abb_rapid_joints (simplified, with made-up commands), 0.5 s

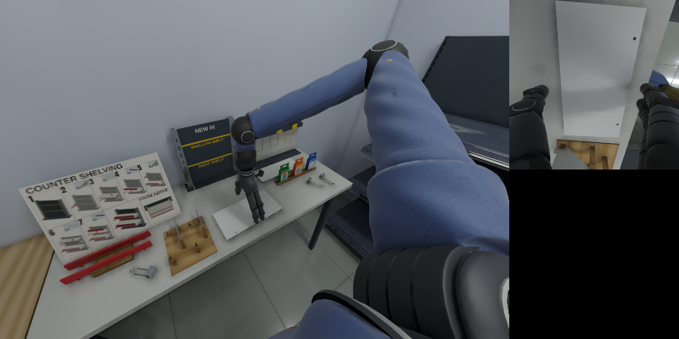R joints 117 47 -127 128 -66 4 -19, 594 -264 66, 0 0 -100, -100 -9 0, 152, tips 0 -92 176, 15 90 178, -15 91 178. Torso joints 628. Base. Camera 132 -48 657, 69 -38 -61, -48 -88 0
MoveAbsJ [116.7,46.8,-126.8,128.1,-66.4,4.1,-18.6], v10, fine, tool0;
g_MoveTo 152.3;
Set_thumb [0.0,-91.7,176.4];
Set_index [15.2,90.5,178.3];
Set_middle [-15.2,90.7,177.9];
Set_torso [627.9];
Set_base [0.0,0.0,0.0];

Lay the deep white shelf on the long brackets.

MoveAbsJ [114.3,47.5,-124.8,127.9,-67.6,2.9,-18.9], v20, fine, tool0;
Set_index [15.2,90.5,178.5];
Set_middle [-15.2,90.4,177.6];
